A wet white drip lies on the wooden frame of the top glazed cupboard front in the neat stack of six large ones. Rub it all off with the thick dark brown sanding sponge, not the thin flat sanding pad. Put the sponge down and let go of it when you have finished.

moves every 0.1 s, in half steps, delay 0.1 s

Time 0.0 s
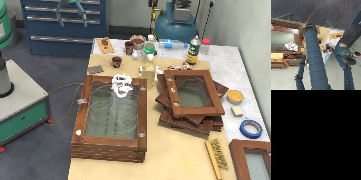C543 R447736624516599502423511562128e337601675

hold
R507502504500498500500
R519508512498494499500
R538516526497488497500
R554522537495480496500
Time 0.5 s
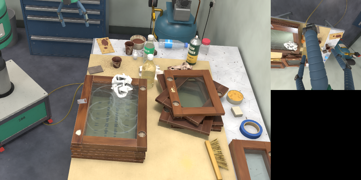C543 R450738626517599502420513559128e339602676

R568526545493474494500
R578532552490468493500
R580530553488466492500
R576530554488464492495
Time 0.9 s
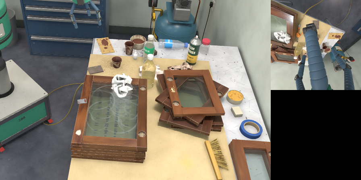C543 R465744637520598499410519540128e349606678

R573530549488464492500
R569528548487464494491
R567526547485464495500
R564524544485466495496
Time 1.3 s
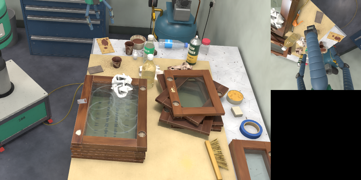C543 R480750646523597495404524514119e358611681

R562522545483466495500
R562522544483466495497
R560522543482466497500
R560522543484466499496
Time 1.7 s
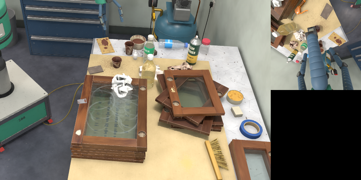C543 R493755655527596489404526487112e367616685

R560520543481466501500
R558520542481466501496
R558518544481466501500
R558520542480468503497
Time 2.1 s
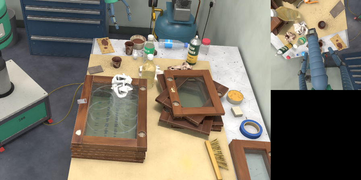C543 R505759664529594483410521461104e375623691

R560520545480468504500
R559518547480468504496
R559516547479468506500
R560516549479470506496
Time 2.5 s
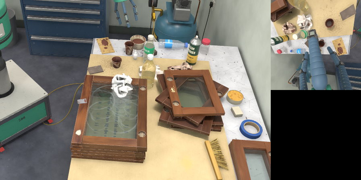C543 R517763674529593477421509439097e385631697

R564522550481470509500
R565530548481470509495
R568540543480468511500
R570550539480470511500
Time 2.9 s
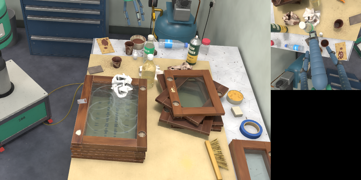C543 R531769683528591470436494423088e396643704

R570564531480470513500
R572578525480472513500
R567588514485480508500
R562594504493490502497
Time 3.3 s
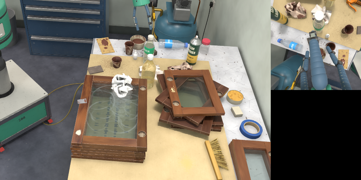C543 R545784689525590463453478415088e410665709

R552592495
R543582490501498498497
R530564490501498496497
R519544491
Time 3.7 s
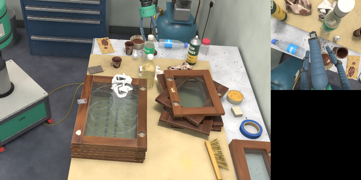C543 R554801688525590463455477414085e418684709

R510522495
hold
hold
hold
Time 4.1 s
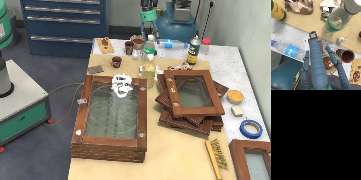C543 R555804687526589463454478414085e419687709

R501500498
hold
R500502500
R499510502
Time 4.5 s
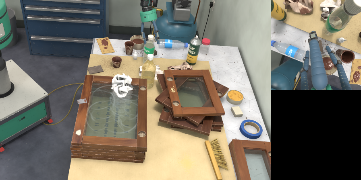C543 R555804687526589463454478414085e419687708

R498524499500500500503
R498542499
R498554499
R500562500
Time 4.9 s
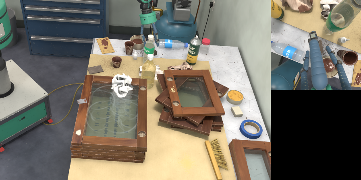C543 R555812687526589463454478414088e420692708

R500558500
R498546499
R500532500
R500514500
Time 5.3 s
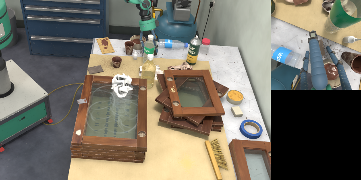C543 R555822687526589463454478414088e422699709

hold
hold
R500498500500500500460
R500500500500500500460
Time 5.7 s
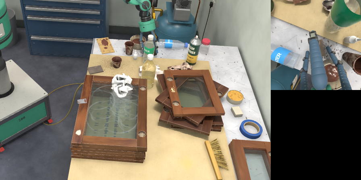C543 R555822687526589463454478414088e422699709

R500500500500500500460
R500498500500500500460
R500500500500500500467
hold
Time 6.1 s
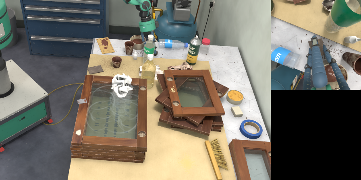C543 R555822687526589463454478414048e422699709

hold
hold
hold
R500500500500500500497
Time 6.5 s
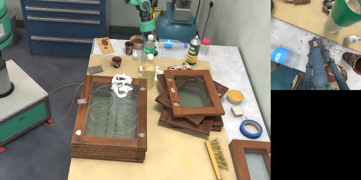C543 R555822687526589463454478414039e422699709

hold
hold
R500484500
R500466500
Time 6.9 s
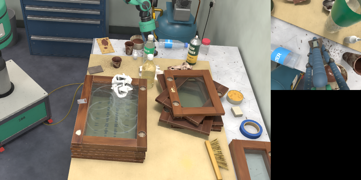C543 R555822687526589463454478414038e421699709

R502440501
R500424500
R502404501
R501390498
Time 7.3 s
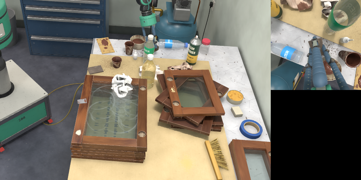C543 R555807687527589463454478414042e419689708

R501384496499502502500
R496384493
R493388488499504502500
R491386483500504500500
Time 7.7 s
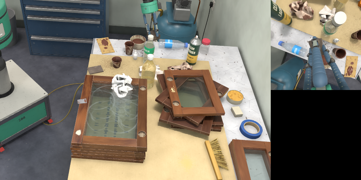C543 R555784685526589462454477414042e415675708

R487388473500504500500
R481392465499506502500
R474400455499506502500
R468406447499506502500
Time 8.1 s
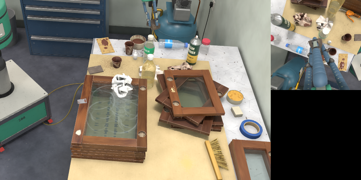C543 R551762679525589462451477416038e410662705

R459418434
R454434422500506500500
R447456411502506501500
R442470408499506502500
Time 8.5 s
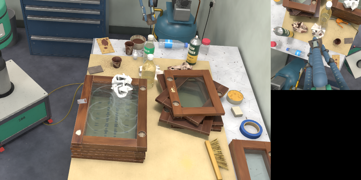C543 R542748664524589461448478418037e401648697

R441492403499506502500
R439506403499508502500
R439516405499508502500
R442522406499506502500
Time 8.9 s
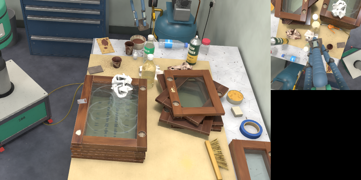C543 R530748644522589460444478420037e394640689

R442530406500506500500
R443530404500506500500
R444530406500506500500
R445530404499508502500
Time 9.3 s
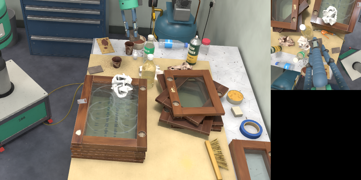C543 R518755624520589460441478422037e389637679

R446528402
R447528405500506500500
R447530403500506500500
R448528401498508499500
